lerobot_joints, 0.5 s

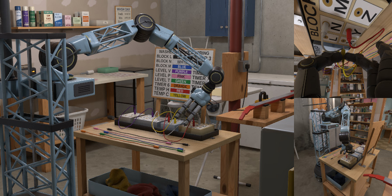R joints 17 72 -39 70 -122 -86 -74, 697 -344 112, -7 56 -83, -99 -13 0, 3, tips 0 -13 159, 30 95 177, 0 13 163, -30 96 176. Torso joints 678. Base. Camera -1436 -1426 607, 83 53 -16, 53 -85 -1
{"j1.pos": 16.7, "j2.pos": 71.9, "j3.pos": -38.6, "j4.pos": 70.3, "j5.pos": -122.0, "j6.pos": -86.5, "j7.pos": -74.5, "grip.pos": 2, "thumb_x.pos": 0.0, "thumb_y.pos": -13.4, "thumb_z.pos": 158.5, "index_x.pos": 30.3, "index_y.pos": 94.8, "index_z.pos": 176.5, "middle_x.pos": 0.0, "middle_y.pos": 13.3, "middle_z.pos": 162.6, "ring_x.pos": -30.3, "ring_y.pos": 95.8, "ring_z.pos": 175.6, "t1.pos": 678.1, "forward.pos": 0.0, "left.pos": 0.0, "turn_left.pos": 0.0}

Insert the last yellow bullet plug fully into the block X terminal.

{"j1.pos": 16.6, "j2.pos": 73.2, "j3.pos": -38.3, "j4.pos": 69.7, "j5.pos": -121.7, "j6.pos": -85.6, "j7.pos": -74.3, "grip.pos": 0, "thumb_x.pos": 0.0, "thumb_y.pos": 8.8, "thumb_z.pos": 142.3, "index_x.pos": 30.3, "index_y.pos": 94.4, "index_z.pos": 176.7, "middle_x.pos": 0.0, "middle_y.pos": -24.3, "middle_z.pos": 131.2, "ring_x.pos": -30.3, "ring_y.pos": 95.4, "ring_z.pos": 175.8, "t1.pos": 678.1, "forward.pos": 0.0, "left.pos": 0.0, "turn_left.pos": 0.0}
